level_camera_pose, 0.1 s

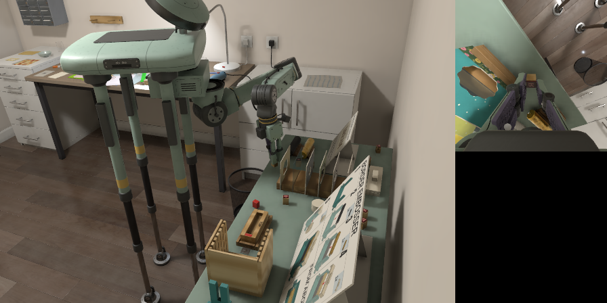R 128 699 1156, 14 99 4, -49 3 87, 18. Base. Camera 760, -3 50 87, 100 6 0
R532675539514599504451503587018 B500500500

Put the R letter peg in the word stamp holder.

R531667538514599503451505587013
